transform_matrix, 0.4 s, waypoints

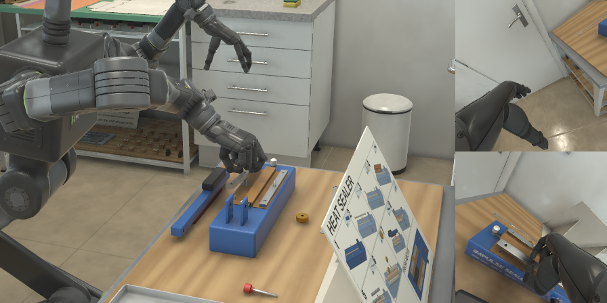R 524 -95 97, 19 -3 -98, 97 -15 19, 5, tips 18 32 107, 18 59 108, 6 45 63, -10 42 57, -22 41 51. L 386 428 195, 0 0 -100, -100 0 0, 96, tips 15 12 123, 21 -106 124, 4 -106 125, -13 -107 122, -28 -104 102. Base. Camera 735 -1506 753, -16 91 -39, 98 17 -1
right matrix: 0.152 0.970 0.188 0.524 0.988 -0.149 -0.030 -0.095 -0.001 0.191 -0.982 0.097; gripper: 0.005; thumb: 0.018 0.032 0.107; index: 0.018 0.059 0.108; middle: 0.006 0.045 0.063; ring: -0.010 0.042 0.057; little: -0.022 0.041 0.051
left matrix: 0.000 -1.000 -0.002 0.386 -1.000 0.000 -0.002 0.428 0.002 0.002 -1.000 0.195; gripper: 0.096; thumb: 0.015 0.012 0.123; index: 0.021 -0.106 0.124; middle: 0.004 -0.106 0.125; ring: -0.013 -0.107 0.122; little: -0.028 -0.104 0.102
base: 0.000 0.000 0.000

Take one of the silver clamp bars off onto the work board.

right matrix: 0.135 0.980 0.146 0.640 0.990 -0.138 0.014 -0.103 0.034 0.142 -0.989 0.208; gripper: 0.000; thumb: 0.018 0.039 0.103; index: 0.020 0.052 0.104; ring: -0.011 0.043 0.056; little: -0.021 0.041 0.051
left matrix: 0.000 -1.000 -0.003 0.386 -1.000 0.000 -0.002 0.428 0.002 0.003 -1.000 0.195
